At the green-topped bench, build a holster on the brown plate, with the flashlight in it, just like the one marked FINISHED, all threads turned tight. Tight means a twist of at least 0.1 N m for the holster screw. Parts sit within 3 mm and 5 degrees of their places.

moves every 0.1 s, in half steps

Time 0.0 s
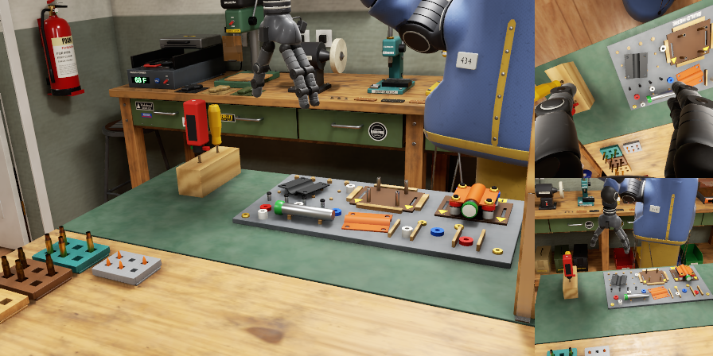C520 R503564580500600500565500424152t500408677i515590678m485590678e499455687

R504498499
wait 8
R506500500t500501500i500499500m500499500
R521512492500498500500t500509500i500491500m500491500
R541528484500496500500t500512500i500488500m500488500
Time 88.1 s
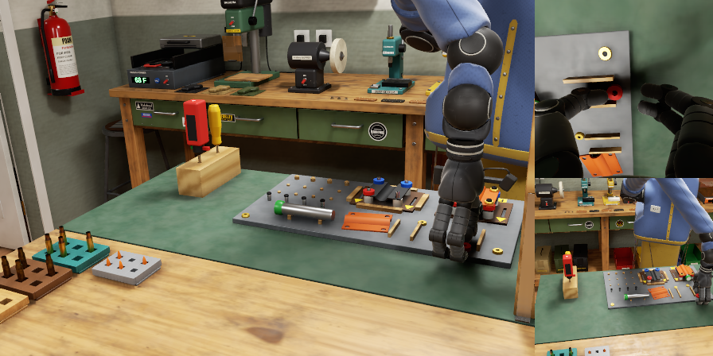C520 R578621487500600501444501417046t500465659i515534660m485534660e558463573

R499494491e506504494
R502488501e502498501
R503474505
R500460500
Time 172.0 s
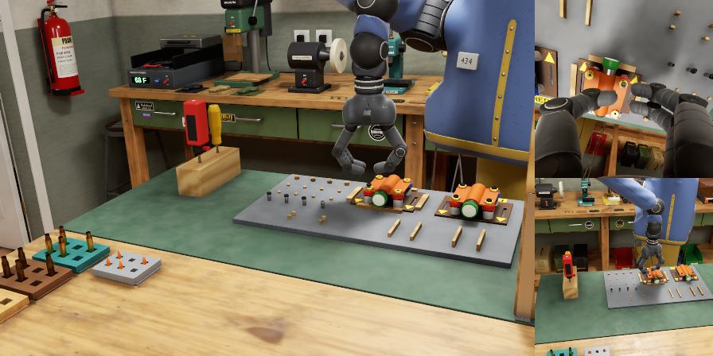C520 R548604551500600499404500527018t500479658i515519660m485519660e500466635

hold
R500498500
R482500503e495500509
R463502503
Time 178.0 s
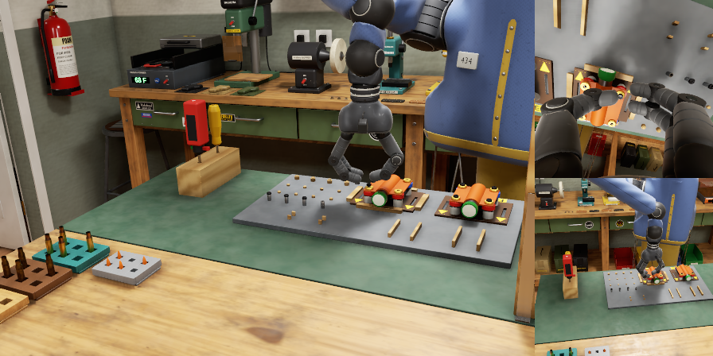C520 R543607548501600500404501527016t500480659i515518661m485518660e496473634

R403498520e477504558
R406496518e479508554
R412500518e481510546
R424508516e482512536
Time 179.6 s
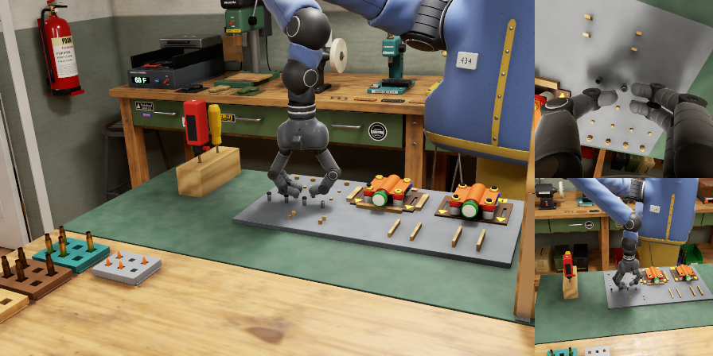C520 R513616553500600500404500527018t500479659i515519661m485519660e488480647

R502500501
hold
hold
Rt500505500i500495500m500495500
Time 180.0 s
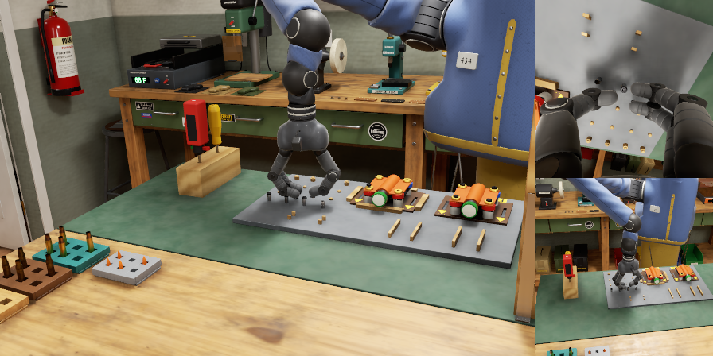C520 R513616554500600500404500527017t500479659i515519661m485519660e488480647

Rt500506500i500494500
Rt500506500m500495500
Rt500504500i500494500m500495500
Rt500503500i500494500m500495500
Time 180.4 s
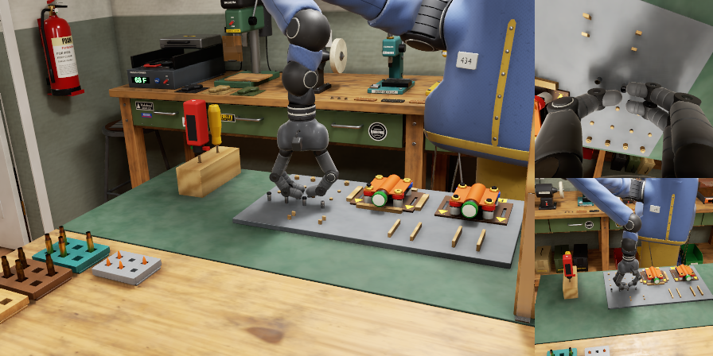C520 R513616554500600500404500527004t500486659i515512661m485513660e488480647

Rt500503500i500494500m500495500
Rt500499500i500499499m500495500
Rt500501498i500497497m500499499
R504496499t500502498i500496497
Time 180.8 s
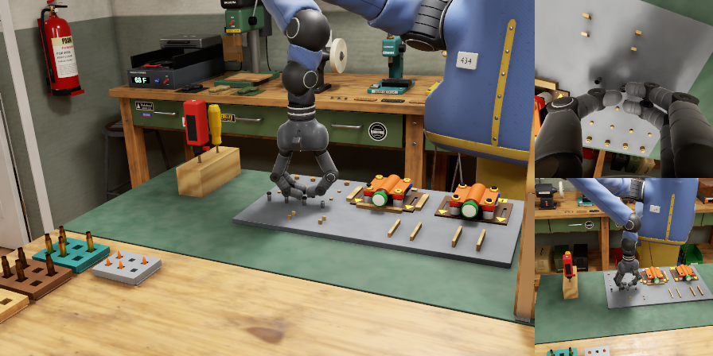C520 R513616554500600500404500527002t500486659i515511661m485509660e488480647

R504490499i500497498
R504484499t500503498i500496498m500499499
R503480499t500503499
R504476499
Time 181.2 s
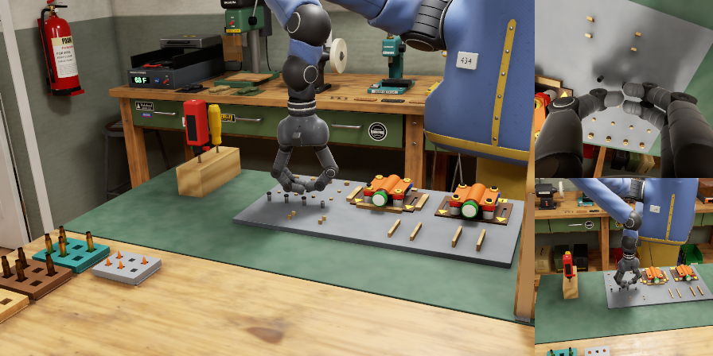C520 R513613553500600500404500527000t500489657i515508659m485509659e488478648

R511466499
R524460497i500499500
R556466489e516476482
R588476482i500499500
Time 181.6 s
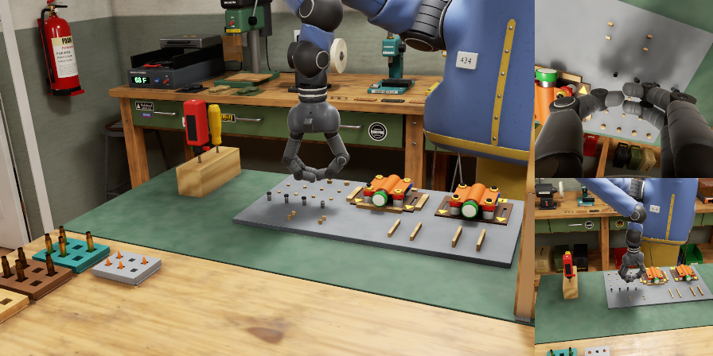C520 R521606552500600500404500527000t500489658i515507659m485508659e491474647

R603488478t500501500i500499500m500499500
R608496478500498500500
R607500480i500499500e523496442
R607498482e527494441
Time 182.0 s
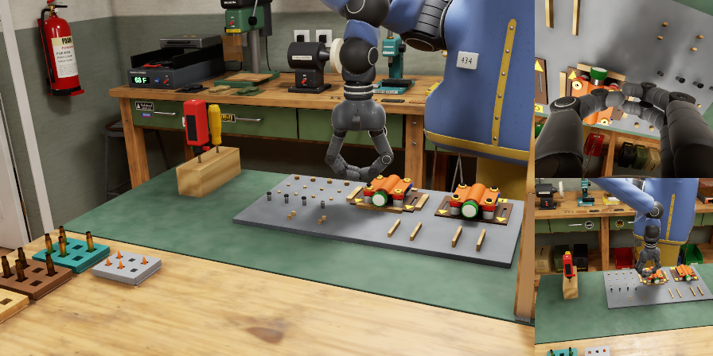C520 R544606547499600500403499526000t500490658i515506659m485507659e497471634

R600496482i500499500m500499500
R589500484
R565504487t500501500
R540508492i500499500
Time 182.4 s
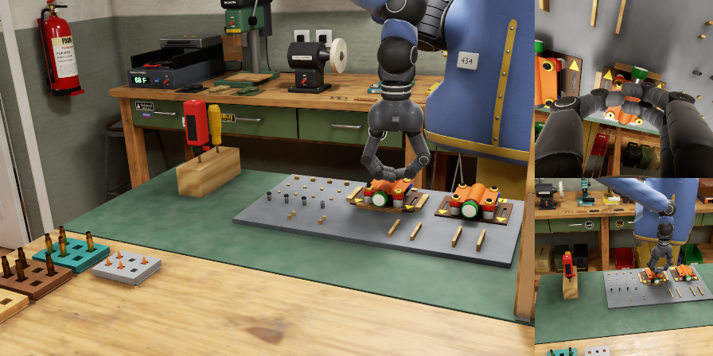C520 R561606544499600500403499526000t500490658i515506659m485507659e503471622

R520504498
R508500501
hold
Rm500499500
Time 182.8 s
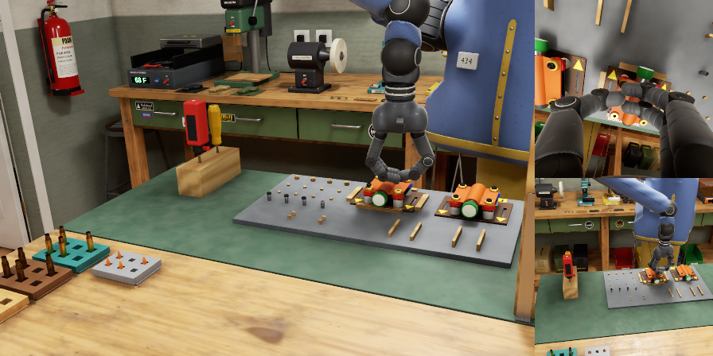C520 R562607544500600500403500526000t500491658i515505659m485507659e503471621

R498498499500502500500
R480498502500510500500t500498500i500503500m500503501
R458498508500520500500t500493501i500509501m500509501
R433498512500538500500t500489501i500513501m500512501e470510547
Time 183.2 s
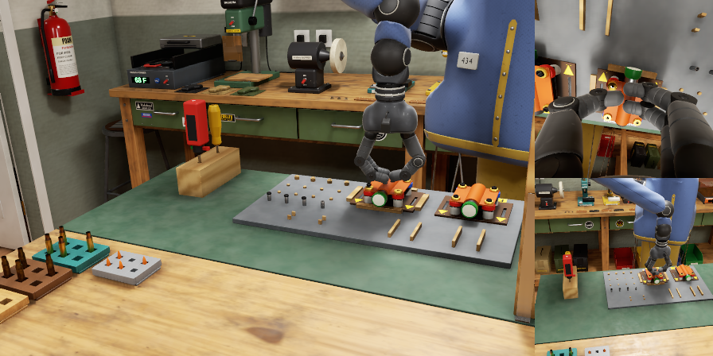C520 R556607545500600500407500537002t500487658i515510660m485511660e500472624

R414498514500556500500i500511501m500510501e465514556
R410498513500564500500e465520558
R414498514499568502500i500503500
R415496515499570502500m500501500
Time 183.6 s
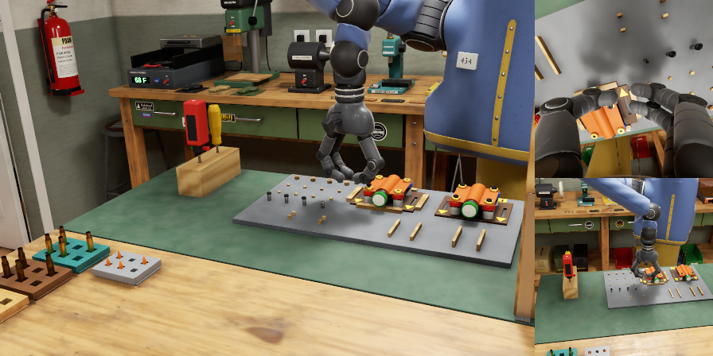C520 R535607548500600500436501577017t500479659i515519660m485519660e493476637

R415498515502568501500
R414502514502562501500
R422506513499552502500e480520538
R444514510499536502500
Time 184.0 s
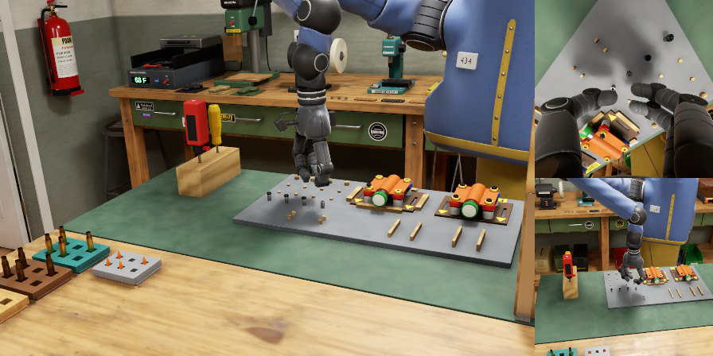C520 R517608552501600500476500597018t500479659i515519660m485519660e487481647

R469518505499520502500
R489514503501510503500
hold
hold
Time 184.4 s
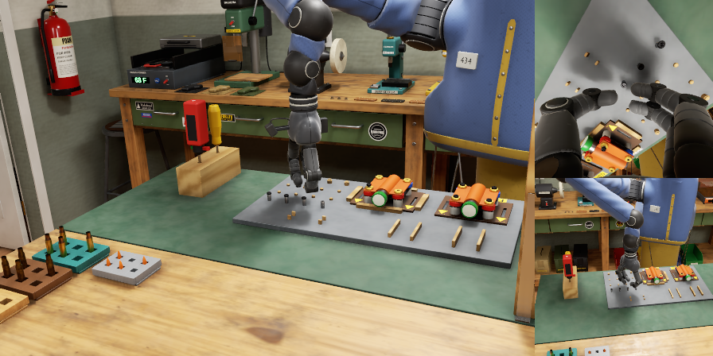C520 R514611552500600500482500598018t500479659i515519660m485519660e486483648

hold
R503510499
R503522499
R503524499499498502500
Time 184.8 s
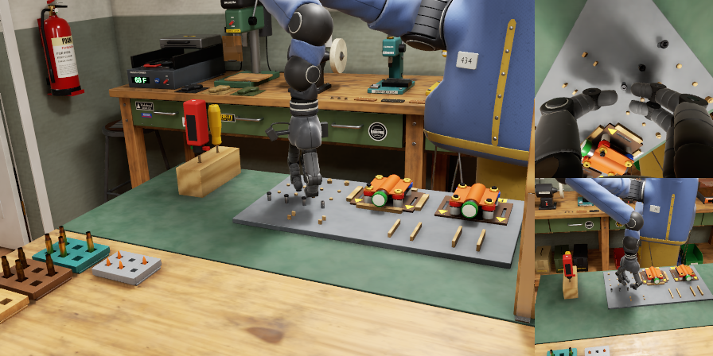C520 R514614552500600500482500598018t500479659i515519660m485519660e485485648

R503518499
hold
R504500501
hold
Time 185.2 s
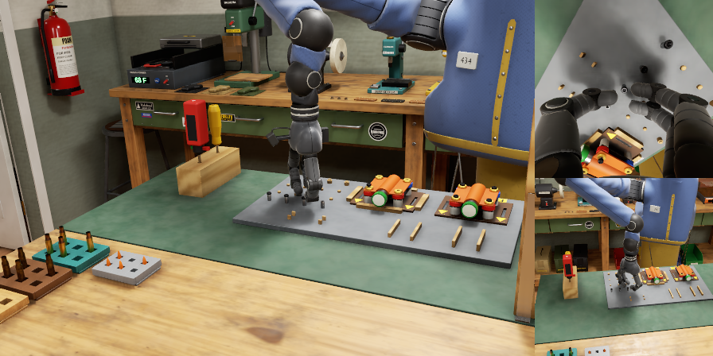C520 R514616552499600500481500598018t500479659i515519660m485519660e485486647

hold
Rt500505500i500496500m500495500
Rt500506500i500495500
R503496499i500495500m500495500
Rt500504500i500495500m500495500
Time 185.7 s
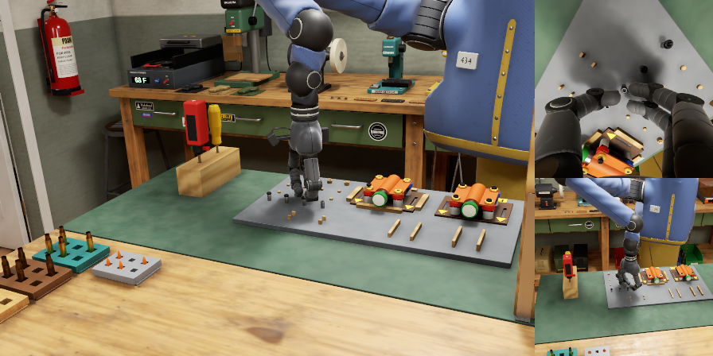C520 R514616552499600500481500598008t500484659i515515660m485515660e485486647

Rt500503500i500495500m500495500
Rt500503500i500495500m500495500
Rt500504500i500495500m500495500
Rt500501499i500498499m500499499
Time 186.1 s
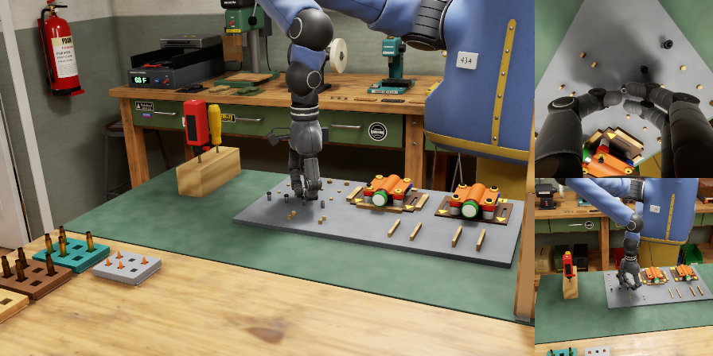C520 R514616552499600500481500598001t500487660i515512661m485509661e485486647

Rt500501498i500498498
R502494501
R503486499t500504498i500495498m500498499
R504478499
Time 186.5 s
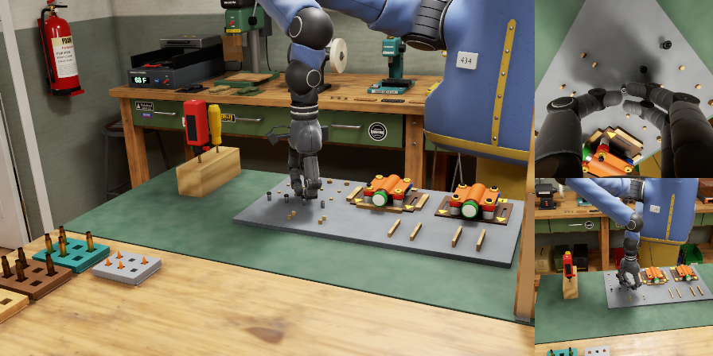C520 R514615552499600500481500598001t500487659i515512661m485509659e485486647

R504476501
R502480501
R503486499
hold
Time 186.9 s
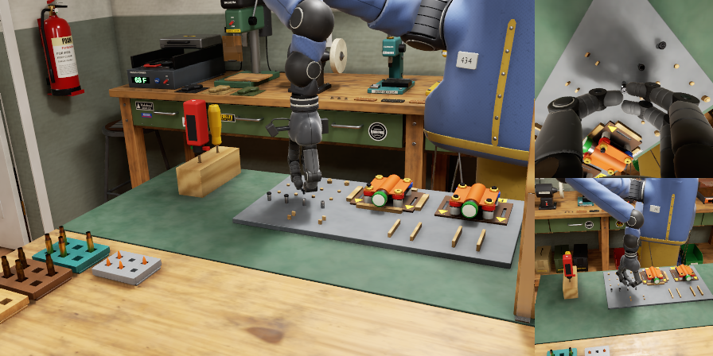C520 R514611552499600500481500598000t500487659i515512662m485507659e486484648

hold
hold
R518480497
R535466494500502500500e510480495
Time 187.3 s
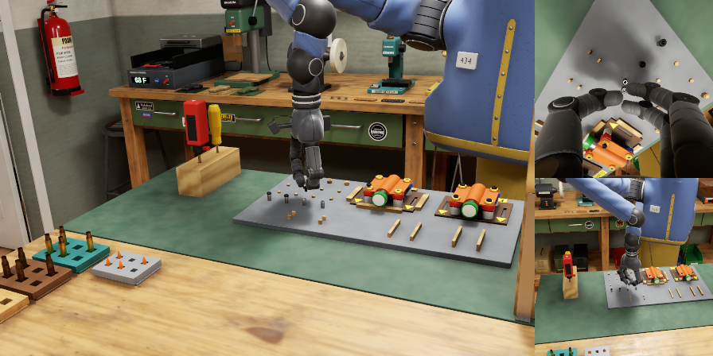C520 R516609551499600500482500598000t500487659i515512662m485507659e486483648

R565470487500504500500e516480478
R590482480e515492459
R601492480501504498500e516498450
R603496478501506498500e517498447
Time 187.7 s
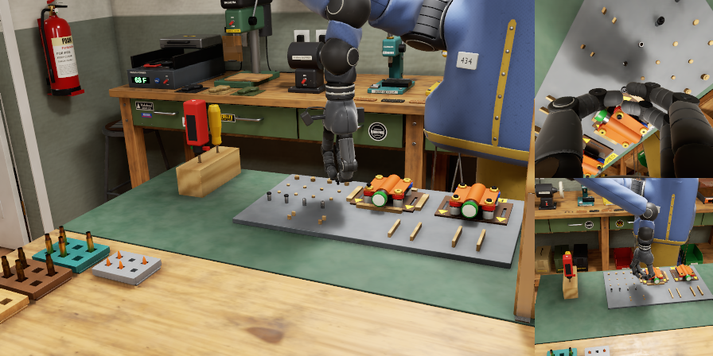C520 R535606548500600500485500599000t500487659i515512662m485507659e490479640

R605498481501506498500e521500440
R603498480e524500438
R597498480500504500500t500502499i500494496
R585498483
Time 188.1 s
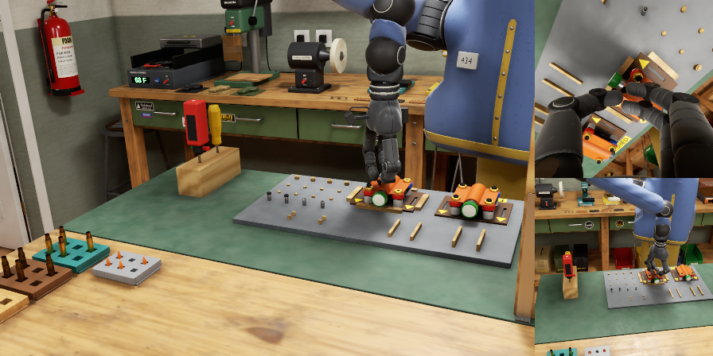C520 R557606543499600500488500599000t500487659i515512662m485507659e497478625

R562502488501502498500
R540506494
R520504498
hold
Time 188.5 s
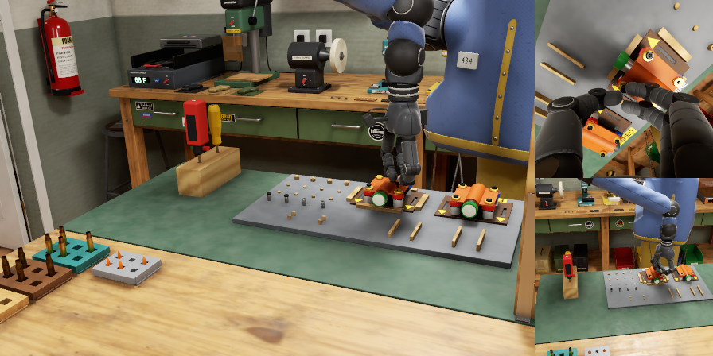C520 R564607542500600500489500599000t500487660i515512661m485507659e500479619

R503498499
hold
hold
hold
R504504499
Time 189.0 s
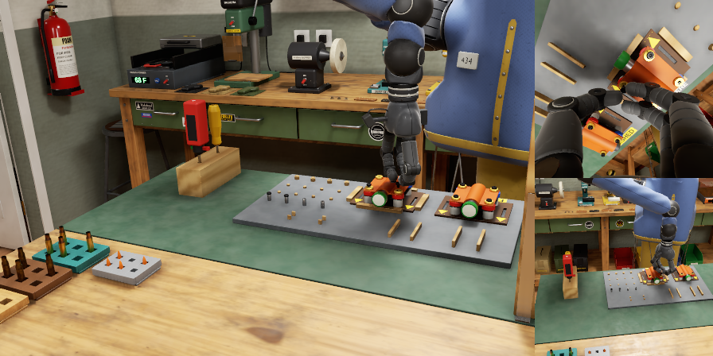C520 R564607542500600500489500599000t500487660i515512661m485507659e499479619

R504508499
R504508499
R502504501
R501500503
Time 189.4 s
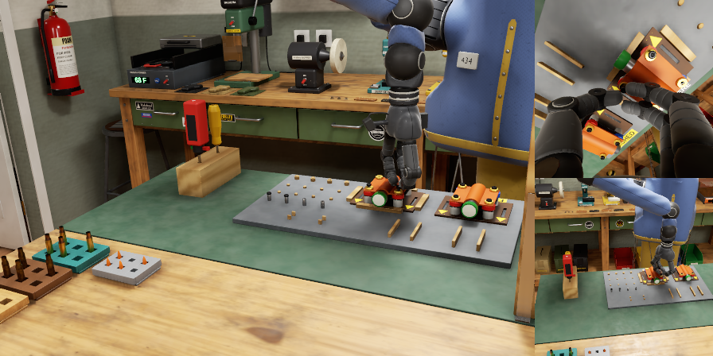C520 R564609542500600500489500599000t500487660i515512661m485507659e499480618

R503498503497500501500
R502498501t500502499i500499500
R501498498i500500501
R501498496
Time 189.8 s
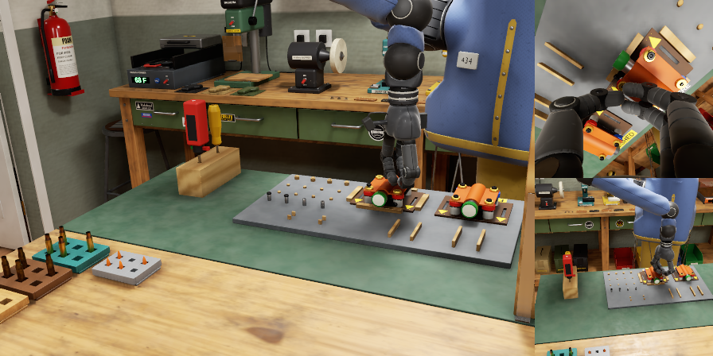C520 R564609542500600499489501599000t500490658i515507659m485507659e499480618

Rt500501499m500499500
R505498497
Ri500499500
R506498500
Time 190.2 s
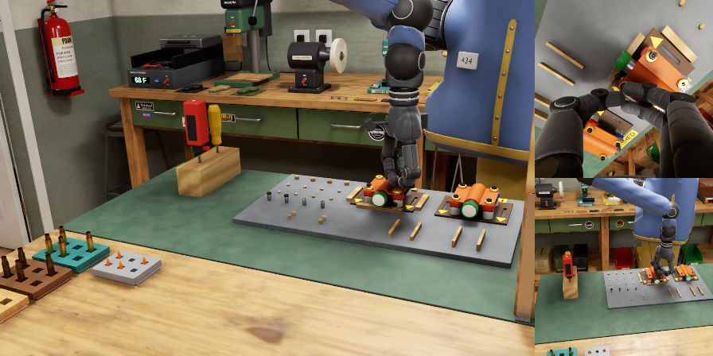C520 R564609542500600499489501599000t500490657i515507659m485506659e499480618

hold
R504498501t500501500
R503498503
R501500503
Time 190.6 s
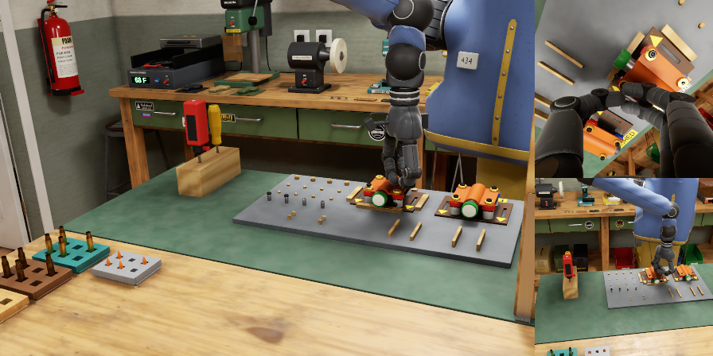C520 R564609542500600499489501599000t500491657i515507659m485506659e499481618

R498502499m500499500
hold
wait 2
Rt500499500i500501500m500501500
Rt500495501i500505501m500506501
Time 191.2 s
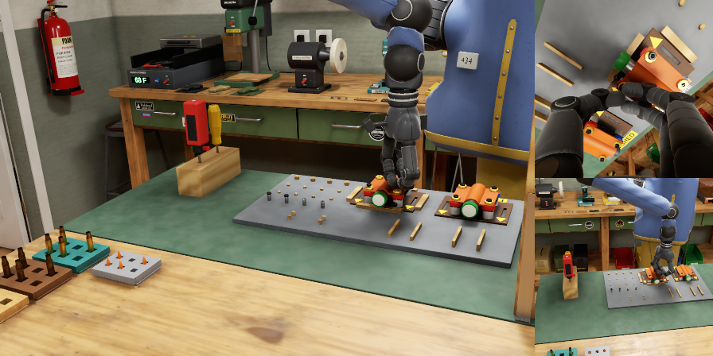C520 R564609542500600499489501599000t500491657i515507659m485506659e499481618

Rt500490501i500511501m500511501
Rt500490501i500511501m500512501
Ri500508500
hold
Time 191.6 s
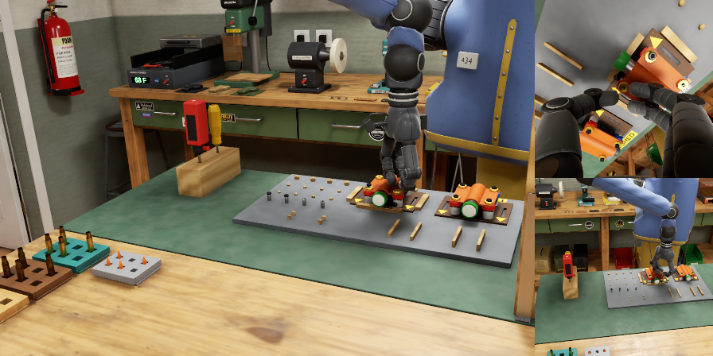C520 R564609542500600499489501599015t500480659i515518660m485518660e499481618

hold
hold
R503492499
R503484499e505488506
R504476499
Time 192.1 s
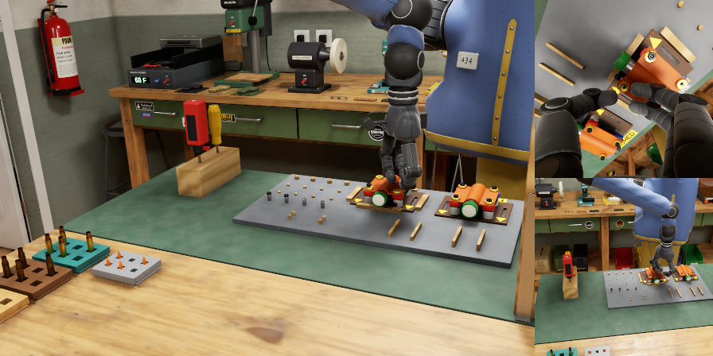C520 R564608542500600499489501599017t500480659i515519660m485519660e499479618

R504472501
R502478501
hold
R503496499
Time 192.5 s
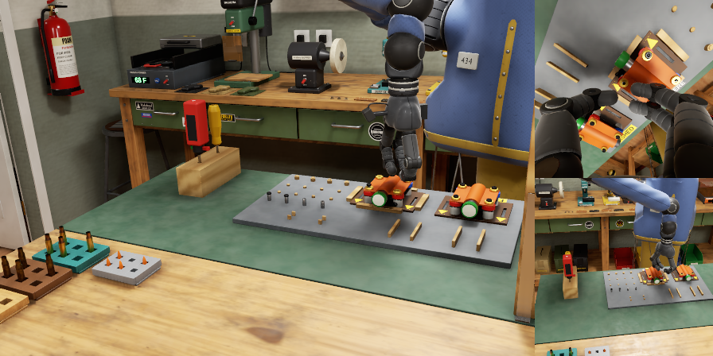C520 R564604542500600499489501599017t500480659i515519660m485519660e500477620

hold
hold
R502476501500482500500t500499500i500501500m500501500
R501454504502462501500
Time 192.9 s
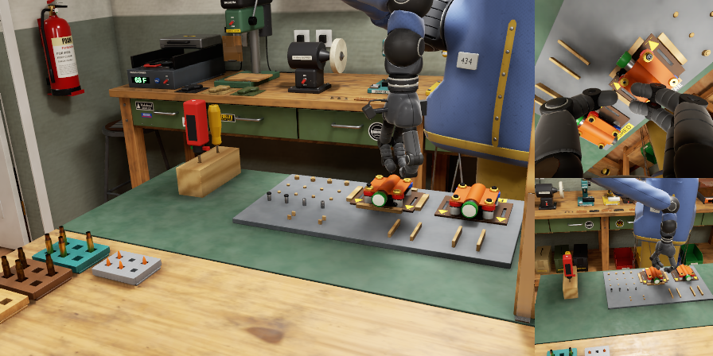C520 R563600542500600499479501598018t500479658i515519660m485520660e500475621

R496442511502448501500
R491444516500438500500e506458542
R486450525500432500500e504460547
R481458532502432501500e501466551
